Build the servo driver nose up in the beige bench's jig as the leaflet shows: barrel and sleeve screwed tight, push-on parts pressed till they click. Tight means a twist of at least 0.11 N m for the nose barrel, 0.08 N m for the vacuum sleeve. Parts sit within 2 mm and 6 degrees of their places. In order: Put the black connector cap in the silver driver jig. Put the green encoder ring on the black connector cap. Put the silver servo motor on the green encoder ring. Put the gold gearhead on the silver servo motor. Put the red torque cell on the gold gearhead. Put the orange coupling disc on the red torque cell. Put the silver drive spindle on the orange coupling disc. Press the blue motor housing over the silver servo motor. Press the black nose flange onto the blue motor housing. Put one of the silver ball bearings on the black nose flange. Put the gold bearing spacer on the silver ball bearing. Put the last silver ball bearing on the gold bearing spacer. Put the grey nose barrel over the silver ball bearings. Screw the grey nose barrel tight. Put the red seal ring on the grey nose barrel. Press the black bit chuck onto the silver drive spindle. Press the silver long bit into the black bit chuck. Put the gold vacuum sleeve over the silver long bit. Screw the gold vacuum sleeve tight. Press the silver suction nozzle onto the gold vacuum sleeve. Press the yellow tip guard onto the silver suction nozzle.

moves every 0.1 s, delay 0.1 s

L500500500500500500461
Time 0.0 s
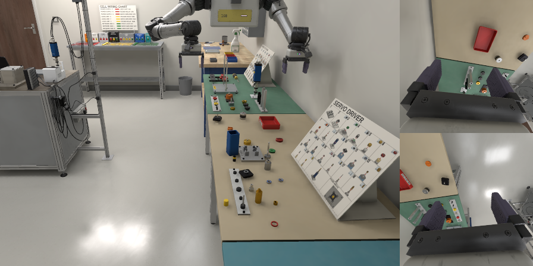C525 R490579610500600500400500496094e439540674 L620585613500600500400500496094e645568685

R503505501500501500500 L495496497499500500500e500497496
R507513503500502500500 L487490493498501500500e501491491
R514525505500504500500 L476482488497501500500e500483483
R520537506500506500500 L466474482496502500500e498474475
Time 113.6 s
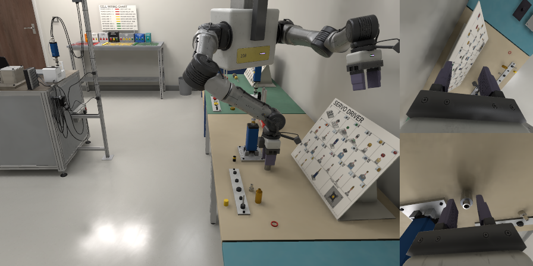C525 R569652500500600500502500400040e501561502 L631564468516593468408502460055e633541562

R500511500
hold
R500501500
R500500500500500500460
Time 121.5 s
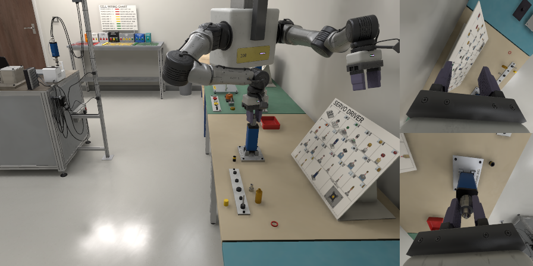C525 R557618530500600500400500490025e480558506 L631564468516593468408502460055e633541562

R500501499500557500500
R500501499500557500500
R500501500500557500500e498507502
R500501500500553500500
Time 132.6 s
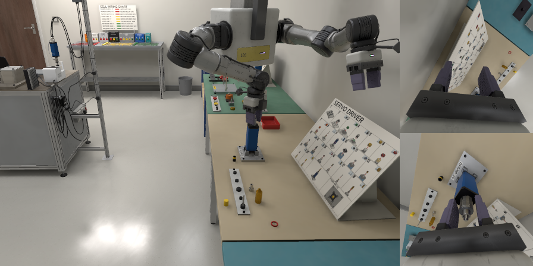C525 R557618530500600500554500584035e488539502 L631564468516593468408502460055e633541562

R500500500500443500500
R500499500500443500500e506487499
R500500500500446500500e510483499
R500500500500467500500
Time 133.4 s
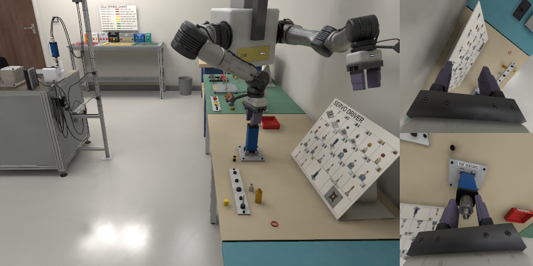C525 R557618530500600500462500592035e491532501 L631564468516593468408502460055e633541562

hold
hold
R500500500500504500500
R500501500500525500500
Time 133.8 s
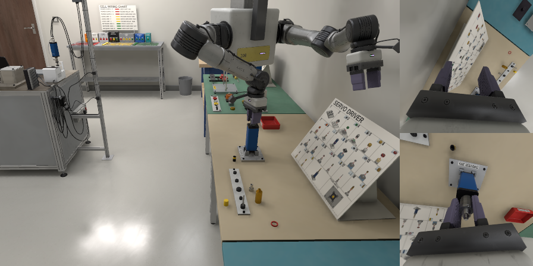C525 R557618530500600500464500593025e491533501 L631564468516593468408502460055e633541562

R500501500500547500500
R500501500500556500500
R500501500500558500500e497510501
R500501500500558500500
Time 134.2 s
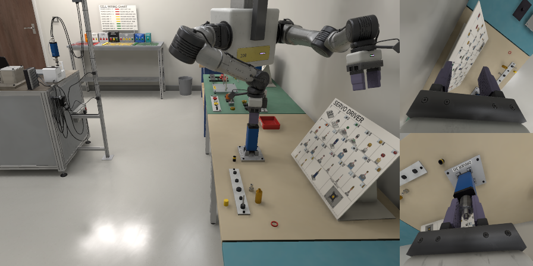C525 R557618530500600500540500592025e489537501 L631564468516593468408502460055e633541562

R500501500500558500500
R500501500500558500500
R500501500500558500500e496509501
R500501500500558500500
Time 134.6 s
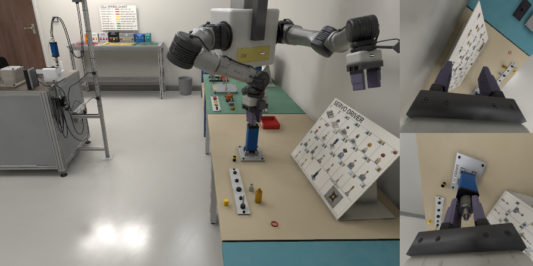C525 R557618530500600500596500528025e486541502 L631564468516593468408502460055e633541562

R500501500500558500500
R500501500500559500500e496508501
R500501500500558500500
R500501500500558500500
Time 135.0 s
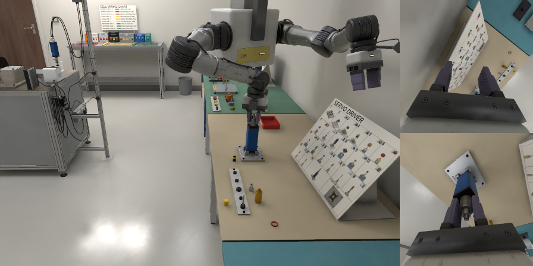C525 R557619530500600500583500444025e485545502 L631564468516593468408502460055e633541562

R500501500500558500500
R500501500500558499500e496507502
R500501500500558500500
R500501500500558500500
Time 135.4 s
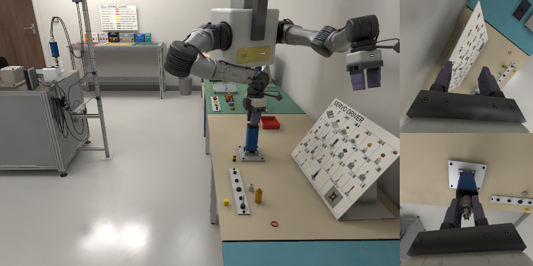C525 R557619530500600500509500400025e483549503 L631564468516593468408502460055e633541562

R500501500500558500500
R500501500500558500500
R500501500500558500500e497508502
R500501500499558500500
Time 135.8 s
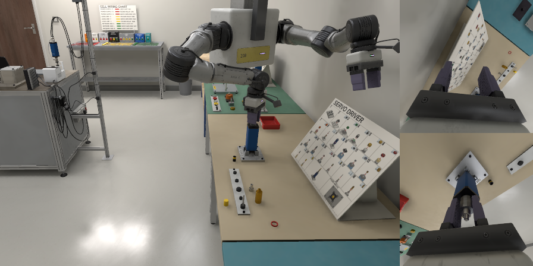C525 R557619530500600500429500430025e481554504 L631564468516593468408502460055e633541562

R500501500499558500500
R500501500500558500500e497508502
R500501500500558500500
R500501500500558500500
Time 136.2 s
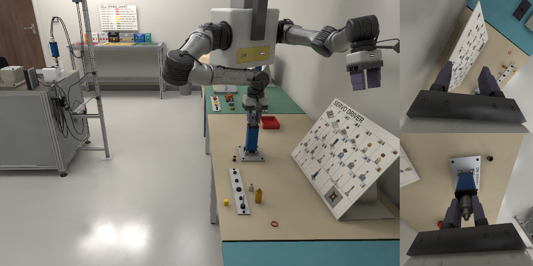C525 R557619530500600500400500510025e480557505 L631564468516593468408502460055e633541562

R500501500500558500500e498507502
R500501500500558500500
R500501500500554500500
R500500500500534500500
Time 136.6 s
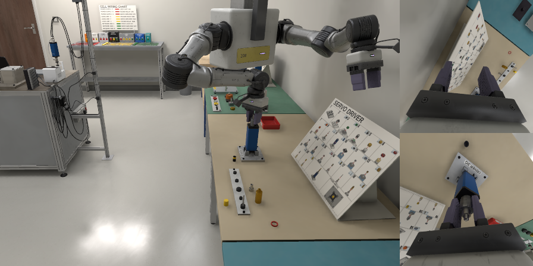C525 R557619530500600500443500582025e479561507 L631564468516593468408502460055e633541562

R500500500500511500511
hold
hold
hold
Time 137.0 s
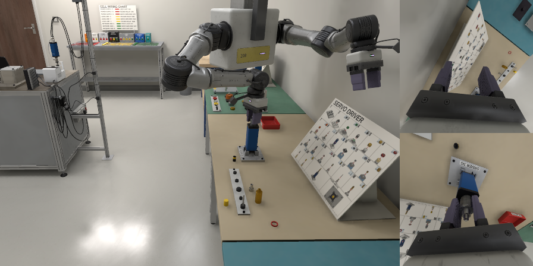C525 R557619530500600500451500587027e479562507 L631564468516593468408502460055e633541562

hold
hold
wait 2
R500500500500482500500
R500500500500463500500
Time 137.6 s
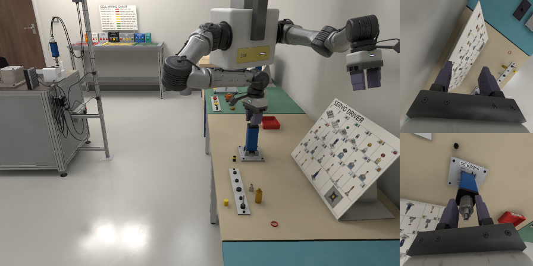C525 R557619530500600500442500581036e479561507 L631564468516593468408502460055e633541562

R500500500500456500500
R500500500500455500500
R500500500500455500500e503490497
R500500500500455500500
